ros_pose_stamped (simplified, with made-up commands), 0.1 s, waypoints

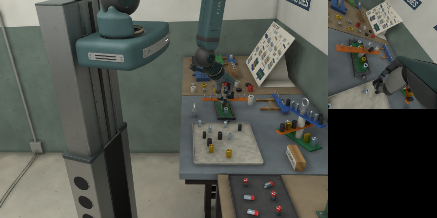R 314 322 125, 4 -4 -100, 59 81 0, 4, tips 15 32 124, 16 59 126, 7 44 63. Base. Camera 507 -787 662, -34 82 -46, 93 36 -4
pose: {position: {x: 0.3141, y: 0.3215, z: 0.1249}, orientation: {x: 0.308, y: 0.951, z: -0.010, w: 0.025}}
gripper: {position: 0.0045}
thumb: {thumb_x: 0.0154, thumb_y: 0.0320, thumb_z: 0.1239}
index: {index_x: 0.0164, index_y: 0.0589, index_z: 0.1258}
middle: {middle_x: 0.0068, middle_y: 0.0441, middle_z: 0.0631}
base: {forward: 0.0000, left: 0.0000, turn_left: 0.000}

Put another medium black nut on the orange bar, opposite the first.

pose: {position: {x: 0.2731, y: 0.4146, z: 0.1355}, orientation: {x: 0.214, y: 0.976, z: -0.006, w: 0.025}}
gripper: {position: 0.0000}
thumb: {thumb_x: 0.0164, thumb_y: 0.0420, thumb_z: 0.1208}
index: {index_x: 0.0175, index_y: 0.0490, index_z: 0.1217}
middle: {middle_x: 0.0068, middle_y: 0.0446, middle_z: 0.0629}
